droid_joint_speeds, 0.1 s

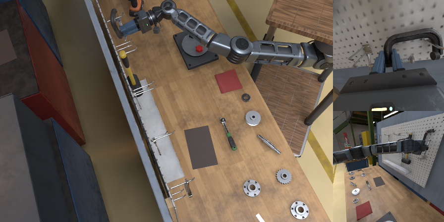R joints 58 101 87 44 162 63 -163, 608 -857 557, 74 -67 -11, 5 -11 99, 22. Torso joints 422. Camera 1337 -249 1795, -34 -20 -92, -41 91 -5

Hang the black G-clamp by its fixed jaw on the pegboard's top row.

[-0.01, -0.02, 0.01, 0.03, 0.02, 0.01, -0.03, 1.00, -0.001]
